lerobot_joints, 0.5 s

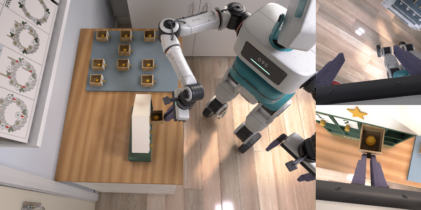R joints 98 24 -90 94 -104 99 -74, 535 -131 1018, 30 -23 -93, -61 -79 0, 11. L joints -16 130 39 103 131 -95 35, 376 315 1184, 0 0 -100, 0 -100 0, 128. Torso joints 381. Base. Camera 801 175 2126, -23 -31 -92, -76 65 -3
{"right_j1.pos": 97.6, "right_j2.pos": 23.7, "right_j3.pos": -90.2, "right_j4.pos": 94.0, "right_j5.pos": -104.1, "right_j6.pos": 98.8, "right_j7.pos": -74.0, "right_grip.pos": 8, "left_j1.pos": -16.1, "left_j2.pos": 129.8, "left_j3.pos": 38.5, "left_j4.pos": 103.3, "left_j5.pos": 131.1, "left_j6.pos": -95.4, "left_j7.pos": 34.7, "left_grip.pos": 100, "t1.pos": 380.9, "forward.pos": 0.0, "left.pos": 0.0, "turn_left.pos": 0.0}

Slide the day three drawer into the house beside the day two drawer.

{"right_j1.pos": 97.3, "right_j2.pos": 23.1, "right_j3.pos": -91.1, "right_j4.pos": 85.5, "right_j5.pos": -105.3, "right_j6.pos": 97.5, "right_j7.pos": -77.4, "right_grip.pos": 0, "left_j1.pos": -16.1, "left_j2.pos": 129.8, "left_j3.pos": 38.5, "left_j4.pos": 103.3, "left_j5.pos": 131.1, "left_j6.pos": -95.4, "left_j7.pos": 34.7, "left_grip.pos": 100, "t1.pos": 380.9, "forward.pos": 0.0, "left.pos": 0.0, "turn_left.pos": 0.0}
